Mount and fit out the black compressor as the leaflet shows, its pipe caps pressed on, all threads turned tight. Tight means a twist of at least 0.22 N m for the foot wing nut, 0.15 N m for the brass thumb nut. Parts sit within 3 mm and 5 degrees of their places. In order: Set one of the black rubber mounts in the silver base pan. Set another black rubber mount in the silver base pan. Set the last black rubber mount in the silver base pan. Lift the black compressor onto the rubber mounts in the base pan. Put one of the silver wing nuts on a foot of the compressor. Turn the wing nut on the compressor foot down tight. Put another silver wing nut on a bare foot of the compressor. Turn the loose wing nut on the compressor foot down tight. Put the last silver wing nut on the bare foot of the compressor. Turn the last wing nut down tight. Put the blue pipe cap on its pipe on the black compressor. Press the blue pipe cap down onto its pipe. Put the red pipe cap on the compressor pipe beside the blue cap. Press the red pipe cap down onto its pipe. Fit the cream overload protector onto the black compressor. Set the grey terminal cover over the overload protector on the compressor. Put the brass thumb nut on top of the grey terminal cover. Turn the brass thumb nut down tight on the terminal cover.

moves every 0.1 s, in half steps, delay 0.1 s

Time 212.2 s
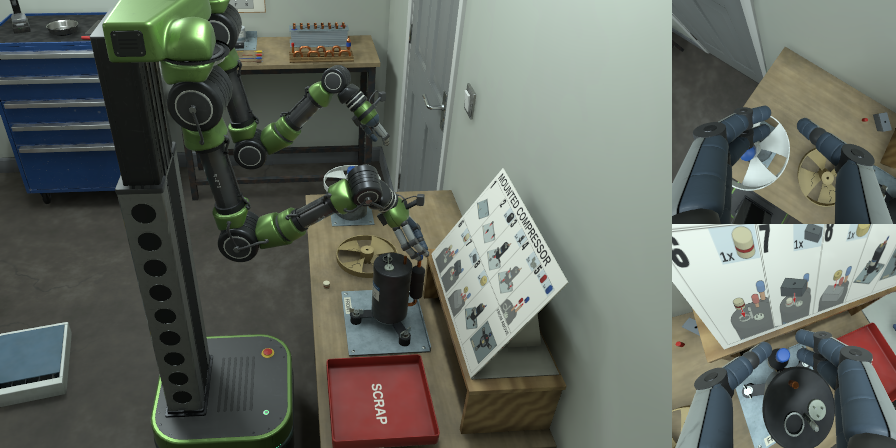C536 R555740551559576473477484404026t500478645i512521647m488521647e443736556 L536726669545585528552500415028t500523646i512478646m488478647e437736669

R484492464535470497500
R486498465537470496500
R491502475531476496500
R494504486
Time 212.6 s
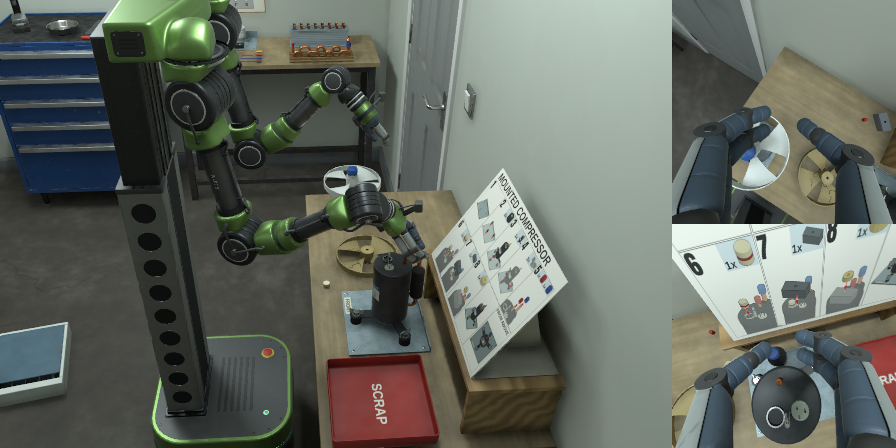C536 R554738546563578501494505400026t500478645i512521647m488521647e445735552 L536726669545585528552500415028t500523646i512478646m488478647e437736669

R496506496
R496506502501498501500
R497508503
R499510501
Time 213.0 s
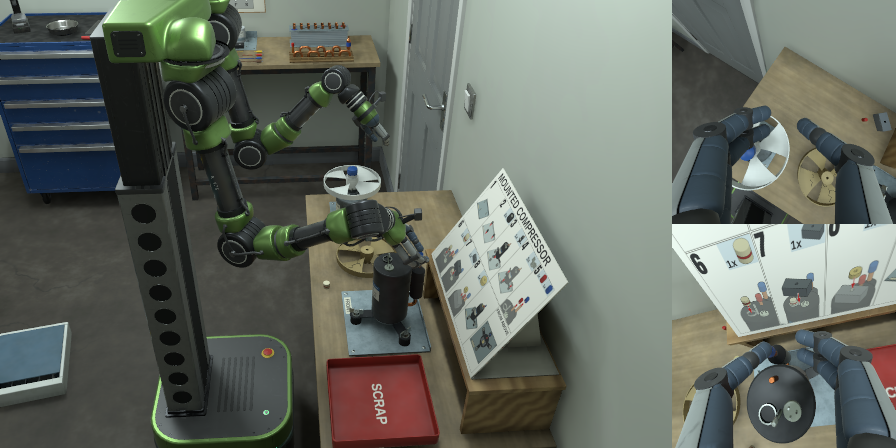C536 R553739545563577508499511401026t500478645i512521647m488521647e445735552 L536726669545585528552500415028t500523646i512478646m488478647e437736669

R501512501
R501514501
R502516504
R504522504
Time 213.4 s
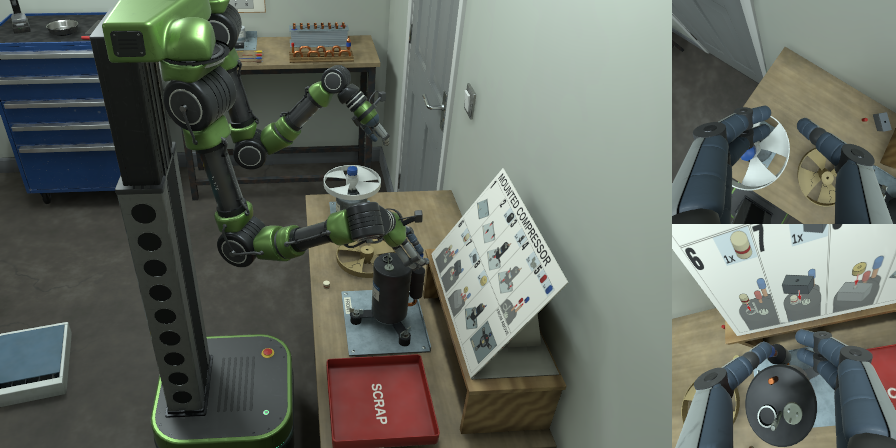C536 R554741545563577508499511401026t500478645i512521647m488521647e445735552 L536726669545585528552500415028t500523646i512478646m488478647e437736669

R504526504
R506530503499500501500
R504530501
Rt500498502
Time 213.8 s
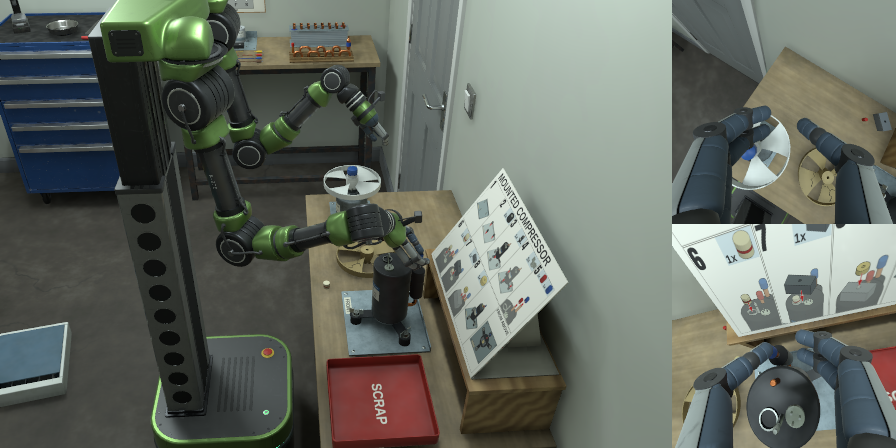C536 R554741546565576509500512401024t500479644i512521647m488521647e444735552 L536726670545585528552500415028t500523646i512478646m488478647e437736669

R501522499
R498512496t500497503
R496502496
R494492495t500497503
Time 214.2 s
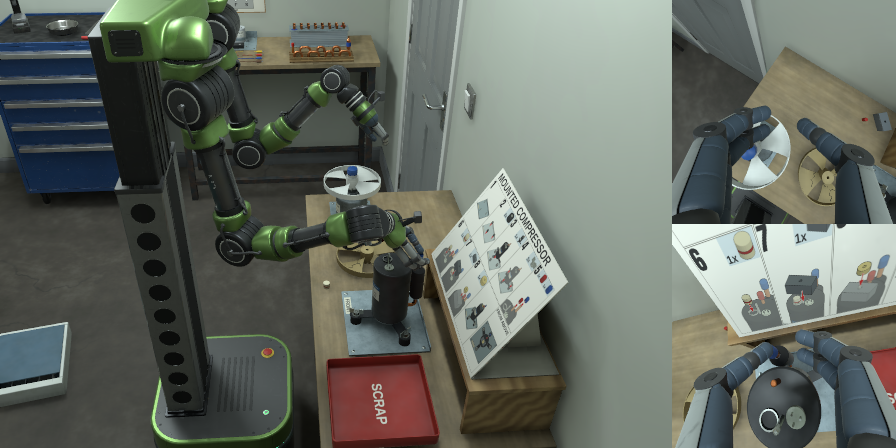C536 R554741546565576509500512401025t500479645i512521647m488521647e445735552 L536726670545585528552500415028t500523646i512478646m488478647e437736669

R494486497
R494482497
R496480504492506500500
R499484513482514502500t500501499
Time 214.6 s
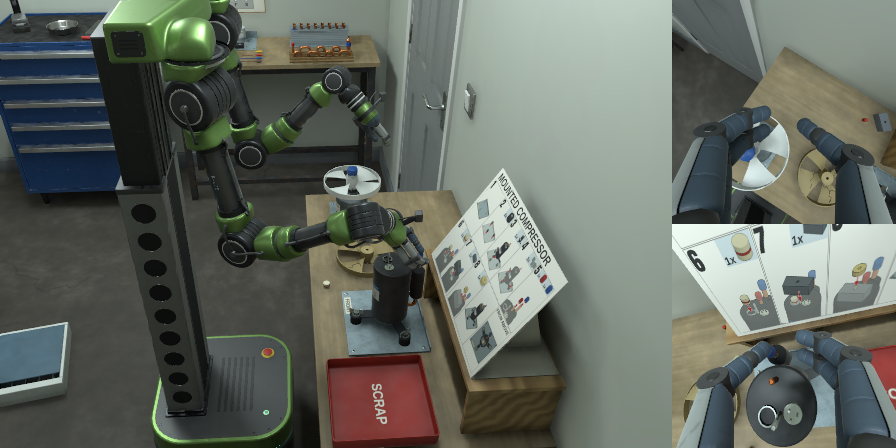C536 R554739545563577508499511401028t500476647i512521647m488521647e445735552 L537727669545585528552500415028t500523646i512478646m488478647e437736669

R504490525470522503500t500502498
R510496536465528503500
R511506538463530501500
R508516532463530501500
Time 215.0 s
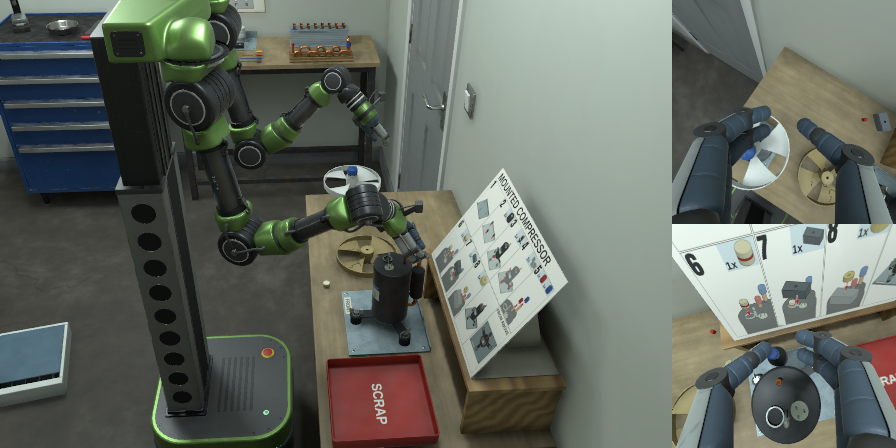C536 R554738548562578491489498401026t500478646i512521647m488521647e444736554 L536726669545585528552500415028t500523646i512478646m488478647e437736669

R502524521466528501500
R498526514468526503500
R496522507476520502500
R496512504486512501500
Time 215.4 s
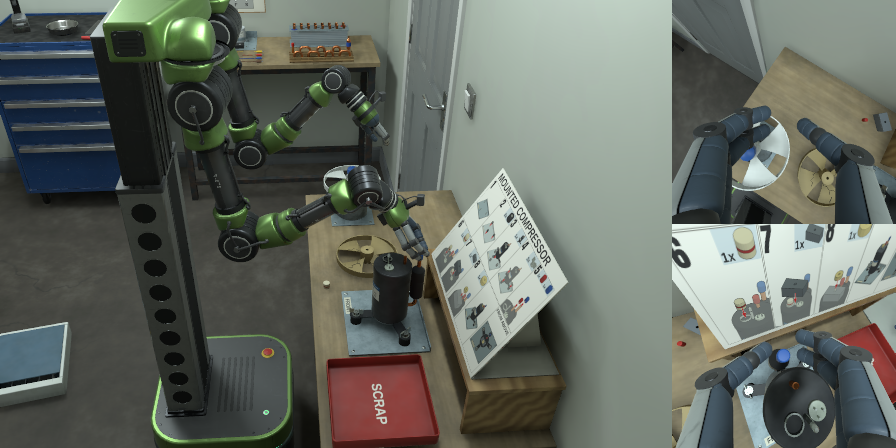C536 R555742552556574463471475408025t500478645i512521647m488521647e442736558 L536726669545585528552500415028t500523646i512478646m488478647e437736669

R497504500
hold
hold
R497484500
